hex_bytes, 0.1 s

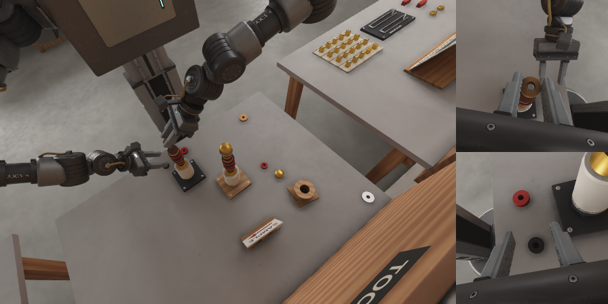R -336 695 405, 57 71 41, 58 0 -81, 47. L -236 502 359, -66 70 -25, -36 0 93, 26. Base. Camera 756, -9 85 52, 99 11 0

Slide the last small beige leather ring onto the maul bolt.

7C27FA82E80080080091C7D280182C800800800FFF800800800
